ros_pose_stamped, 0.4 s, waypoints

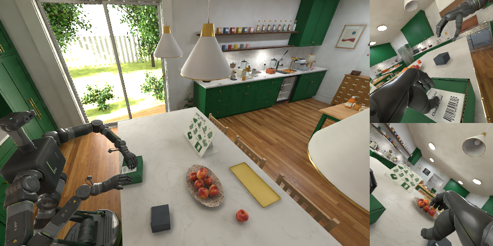R 480 -271 211, 63 11 -77, 76 13 64, 62, tips 15 8 125, 21 85 126, 4 85 125, -12 86 122, -27 88 109. L 511 -34 97, 4 -49 -87, -51 74 -44, 27, tips 17 -28 123, 21 -70 125, 4 -70 126, -12 -70 122, -27 -72 109. Base. Camera 612 -997 1042, 30 79 -53, 93 -36 -1
right_pose: {position: {x: 0.4799, y: -0.2708, z: 0.2113}, orientation: {x: 0.606, y: 0.719, z: 0.261, w: 0.220}}
right_gripper: {position: 0.0623}
right_thumb: {thumb_x: 0.0146, thumb_y: 0.0078, thumb_z: 0.1248}
right_index: {index_x: 0.0208, index_y: 0.0850, index_z: 0.1257}
right_middle: {middle_x: 0.0039, middle_y: 0.0852, middle_z: 0.1253}
right_ring: {ring_x: -0.0123, ring_y: 0.0860, ring_z: 0.1216}
right_little: {little_x: -0.0273, little_y: 0.0883, little_z: 0.1088}
left_pose: {position: {x: 0.5110, y: -0.0337, z: 0.0970}, orientation: {x: 0.263, y: -0.931, z: 0.250, w: 0.051}}
left_gripper: {position: 0.0268}
left_thumb: {thumb_x: 0.0171, thumb_y: -0.0280, thumb_z: 0.1234}
left_index: {index_x: 0.0209, index_y: -0.0700, index_z: 0.1254}
left_middle: {middle_x: 0.0042, middle_y: -0.0697, middle_z: 0.1257}
left_ring: {ring_x: -0.0125, ring_y: -0.0704, ring_z: 0.1217}
left_little: {little_x: -0.0271, little_y: -0.0725, little_z: 0.1094}
base: {forward: 0.0000, left: 0.0000, turn_left: 0.000}

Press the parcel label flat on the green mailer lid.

right_pose: {position: {x: 0.4806, y: -0.2711, z: 0.2107}, orientation: {x: 0.607, y: 0.718, z: 0.260, w: 0.220}}
right_gripper: {position: 0.0615}
right_thumb: {thumb_x: 0.0147, thumb_y: 0.0078, thumb_z: 0.1248}
right_index: {index_x: 0.0208, index_y: 0.0852, index_z: 0.1257}
right_middle: {middle_x: 0.0039, middle_y: 0.0853, middle_z: 0.1253}
right_ring: {ring_x: -0.0123, ring_y: 0.0861, ring_z: 0.1216}
left_pose: {position: {x: 0.5311, y: -0.0389, z: 0.0915}, orientation: {x: 0.273, y: -0.929, z: 0.244, w: 0.048}}
left_gripper: {position: 0.0338}
left_thumb: {thumb_x: 0.0135, thumb_y: -0.0209, thumb_z: 0.1244}
left_index: {index_x: 0.0209, index_y: -0.0698, index_z: 0.1255}
left_middle: {middle_x: 0.0042, middle_y: -0.0699, middle_z: 0.1252}
left_little: {little_x: -0.0272, little_y: -0.0723, little_z: 0.1094}
base: {forward: -0.0003, left: 0.0000, turn_left: 0.000}
